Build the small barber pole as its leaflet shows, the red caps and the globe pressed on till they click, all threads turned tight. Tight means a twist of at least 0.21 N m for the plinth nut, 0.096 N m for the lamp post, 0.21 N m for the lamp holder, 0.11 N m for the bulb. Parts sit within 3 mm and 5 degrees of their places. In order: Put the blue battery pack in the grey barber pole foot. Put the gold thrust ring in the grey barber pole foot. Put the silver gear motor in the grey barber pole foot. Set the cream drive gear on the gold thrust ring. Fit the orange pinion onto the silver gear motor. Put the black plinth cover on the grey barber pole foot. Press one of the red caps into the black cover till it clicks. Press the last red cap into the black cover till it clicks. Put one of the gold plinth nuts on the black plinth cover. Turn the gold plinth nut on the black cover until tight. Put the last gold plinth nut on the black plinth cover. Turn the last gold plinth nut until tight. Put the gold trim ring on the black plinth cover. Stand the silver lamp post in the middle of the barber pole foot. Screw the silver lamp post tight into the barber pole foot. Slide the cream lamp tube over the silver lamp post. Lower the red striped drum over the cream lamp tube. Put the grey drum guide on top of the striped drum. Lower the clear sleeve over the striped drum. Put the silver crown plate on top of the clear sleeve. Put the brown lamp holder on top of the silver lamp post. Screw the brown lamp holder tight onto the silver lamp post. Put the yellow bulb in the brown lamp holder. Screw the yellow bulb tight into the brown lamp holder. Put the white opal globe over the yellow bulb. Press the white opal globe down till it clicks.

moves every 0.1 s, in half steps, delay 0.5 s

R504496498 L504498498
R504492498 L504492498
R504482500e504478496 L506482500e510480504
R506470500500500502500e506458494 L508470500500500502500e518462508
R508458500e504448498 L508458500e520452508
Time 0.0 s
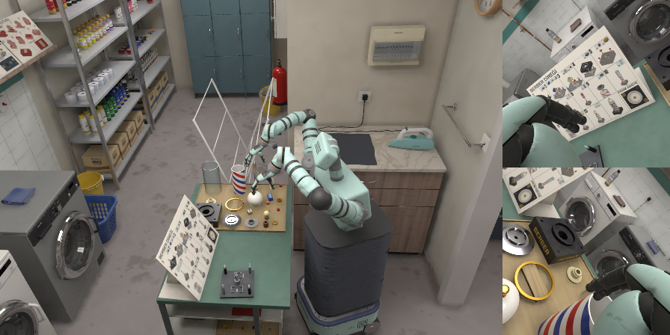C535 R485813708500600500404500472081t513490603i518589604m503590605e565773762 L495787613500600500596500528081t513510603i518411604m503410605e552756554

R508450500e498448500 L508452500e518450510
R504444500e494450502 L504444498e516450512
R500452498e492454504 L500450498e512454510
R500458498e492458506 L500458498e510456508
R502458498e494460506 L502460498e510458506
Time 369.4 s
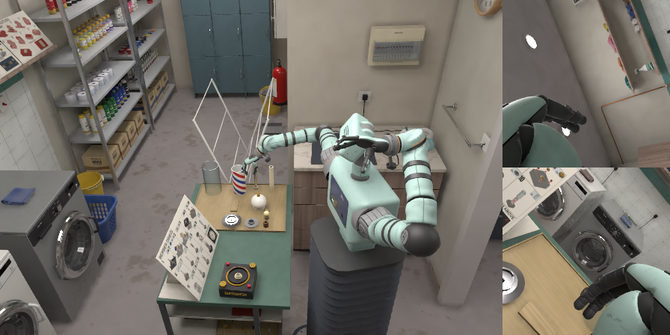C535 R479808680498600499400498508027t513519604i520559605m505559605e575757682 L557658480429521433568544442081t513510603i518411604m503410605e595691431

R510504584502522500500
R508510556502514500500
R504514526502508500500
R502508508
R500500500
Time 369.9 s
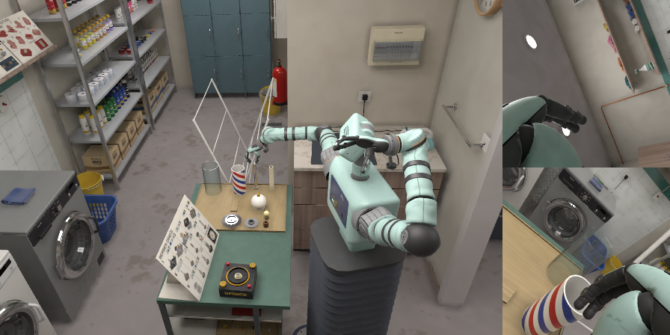C535 R482809708499600500405500532027t513519604i520559605m505559605e574757682 L557658480429521433568544442081t513510603i518411604m503410605e595691431

hold
hold
hold
R500498498
hold
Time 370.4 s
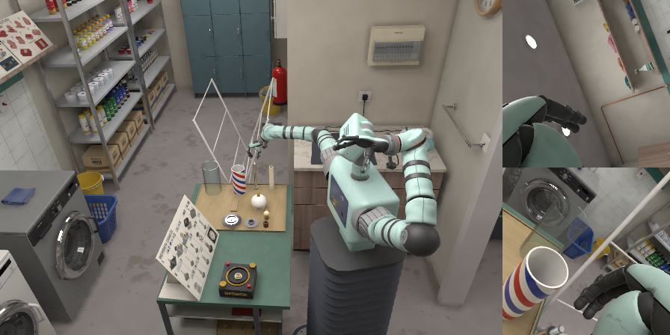C535 R484811722500600500409500542027t513519604i520559605m505559605e571759682 L557658480429521433568544442081t513510603i518411604m503410605e595691431

R499498496
hold
R499496496
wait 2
R497506497
R497516495
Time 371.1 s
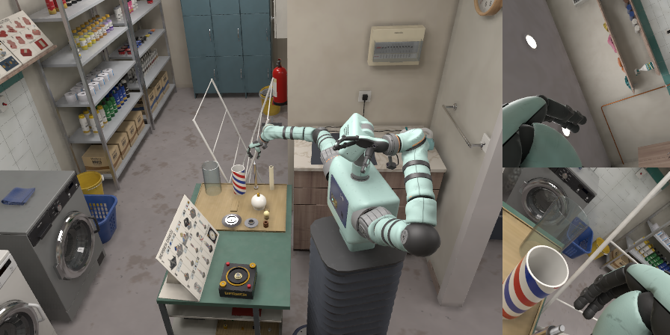C535 R484812722500600500409500542027t513519604i520559605m505559605e571759682 L557658480429521433568544442081t513510603i518411604m503410605e595691431

R499524494
R499532496
R500534498500498500500
R500534498
R500528498500500500500
R499520496
R500508498
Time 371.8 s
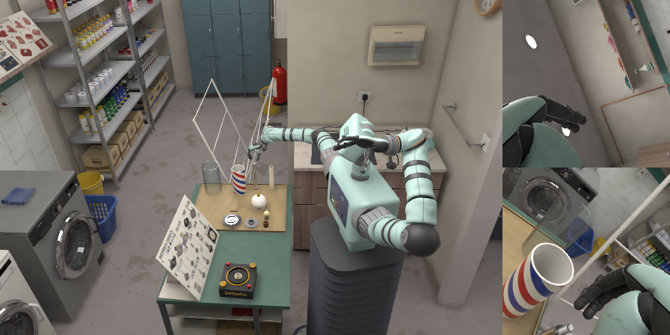C535 R483816721500600500409500542027t513519604i520559605m505559605e570762681 L557658480429521433568544442081t513510603i518411604m503410605e595691431

R500500498
hold
hold
hold
hold
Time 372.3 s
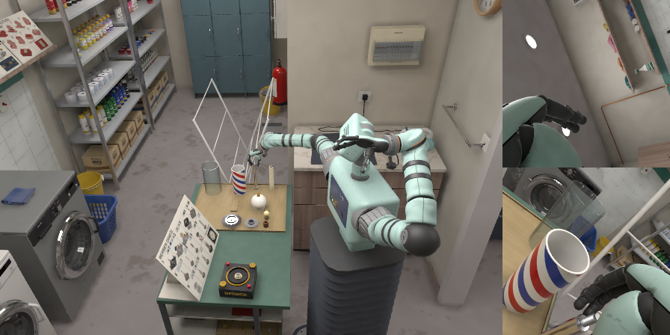C535 R483825721500600500409500542027t513519604i520559605m505559605e569767680 L557658480429521433568544442081t513510603i518411604m503410605e595691431

hold
R500494498
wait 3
Rt500504500i500495500m500495500
hold
Rt500504500i500495500m500495500
Rt500504500i500495500m500495500
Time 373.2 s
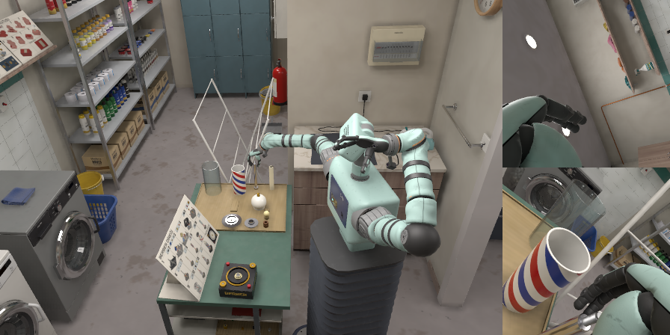C535 R483825721500600500409500542027t513519604i520559605m505559605e568767680 L557658480429521433568544442081t513510603i518411604m503410605e595691431

Ri500495500m500495500
Rt500503500i500495500m500495500
Rt500503500i500494500m500495500
Rt500502500i500494500m500499500
Rt500499500i500494500
Rt500504499i499498499m500497499
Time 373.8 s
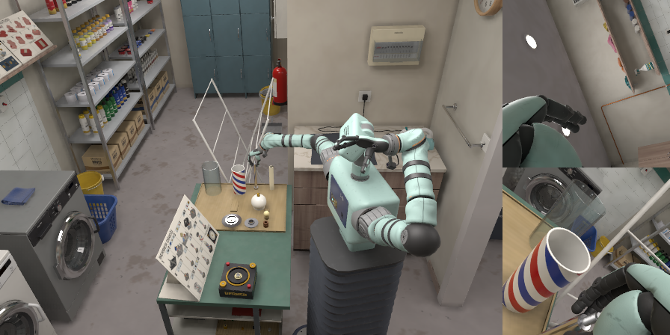C535 R483825721500600500409500542016t513524604i520552605m505553605e568767680 L557658480429521433568544442081t513510603i518411604m503410605e595691431

Rt501511497i499496498m500494498
Rt501513497
R499490496t501514496i499495498m500494497
R501478496m499493497
R496470482500496500500t501514495i498493497m499491496
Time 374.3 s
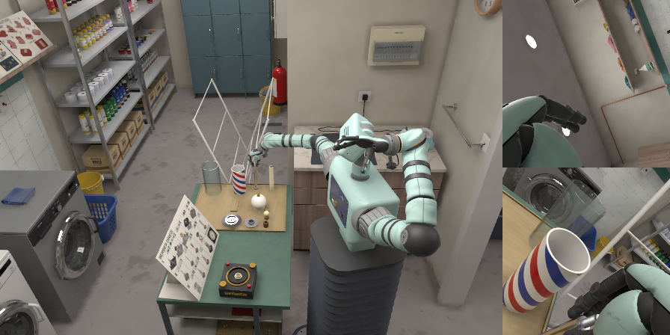C535 R483825721500600500409500542011t513524605i521546606m505550606e568767680 L557658480429521433568544442081t513510603i518411604m503410605e595691431

R484470454500490500500
R474472428500484500500t501515495i498492497
R468476411500480500500t501517494m500490495
R466478401500478500500t501519494i498491497m500489495
R465480397500476500500t501519493
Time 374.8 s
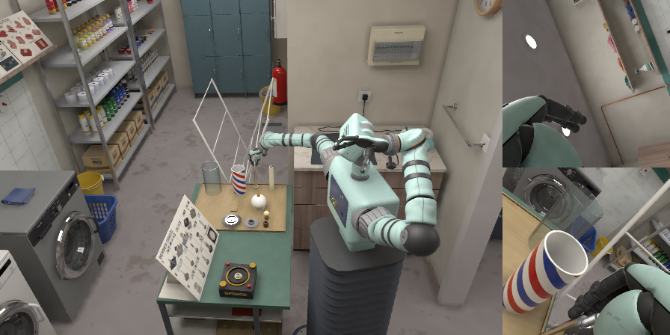C535 R483823721500600500409500542008t513527604i520546606m505549606e569766680 L557658480429521433568544442081t513510603i518411604m503410605e595691431

R463480397498476500500e479504498
R464480399498476498500
R464480399500476500500
R464478399500476500500
R465478397498476500500
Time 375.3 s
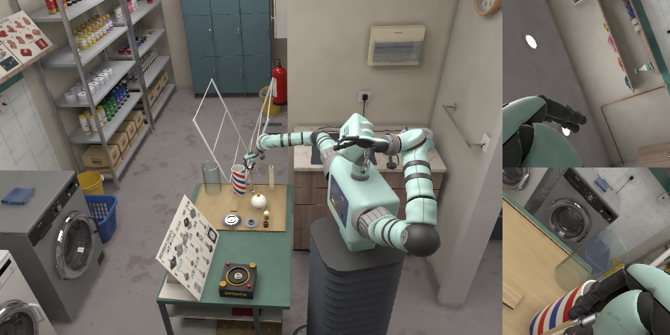C535 R476817699500600501403500526007t513527604i520545605m506549606e570762681 L557658480429521433568544442081t513510603i518411604m503410605e595691431

R465480397498476500500
R467480397498476500500
R471480396498476500500
R475482395498476500500
R479482396498476500500e450524478
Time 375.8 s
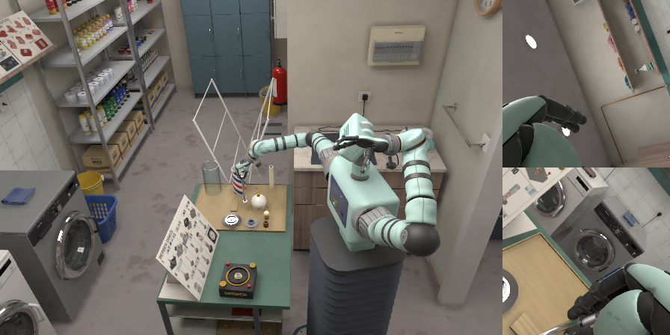C535 R466812672500600501400500504007t513527604i521545606m507549606e562762681 L557658480429521433568544442081t513510603i518411604m503410605e595691431

R483482395500476500500
R489484394500476500500t502519493i497492496m498488494
R493486393498476500500
R495486393498476500500
R499488394498476500500
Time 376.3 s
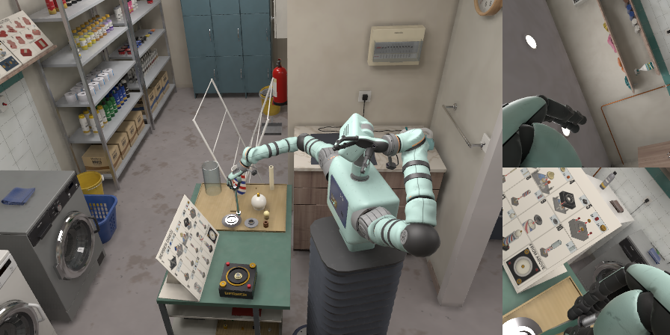C535 R458808644500600500402500481007t513527604i521545606m507549606e550764677 L557658480429521433568544442081t513510603i518411604m503410605e595691431

R506490394498476500500e452526459
R508490394500476500500e453526455
R510490395500476500500
R512490395498476500500
R512492395498476500500
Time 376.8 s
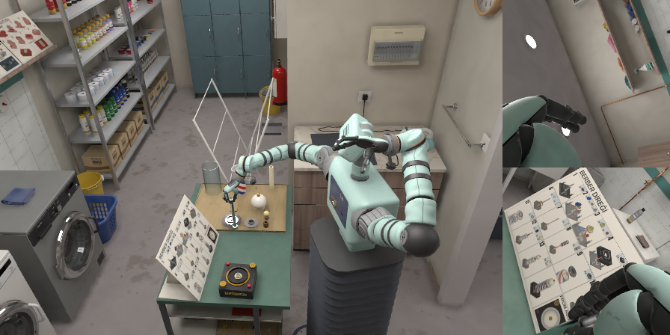C535 R455806615500600501408500460007t513527604i520545605m506549606e536770670 L557658479429521433568544442081t513510603i518411604m503410605e595691431

R512490395498478500500
R512490397500478500500i499492497
R514490395500476500500e456514428
R512490395498476500500
R513492401498478500500
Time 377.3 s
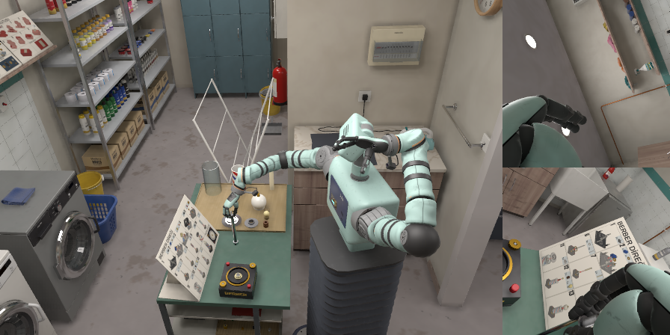C535 R457804586500600500420500440007t513527604i520545605m506549606e522776657 L557658479429521433568544442081t513510603i518411604m503410605e595691431

R513492409498480500500
R510498432498484500500
R506508464
R503510487i497494497m498487493
R504504499
